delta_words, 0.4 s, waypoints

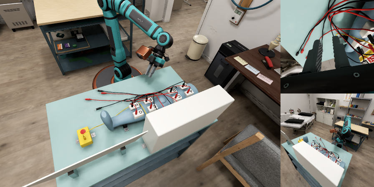R 99 659 672, -37 78 -50, 64 -18 -75, 20. Base. Camera 1651, 5 79 61, 100 -7 0

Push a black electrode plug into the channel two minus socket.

R left 168 down 38 near 24 tipaway 10 cw 21 tipright 12 B500500500
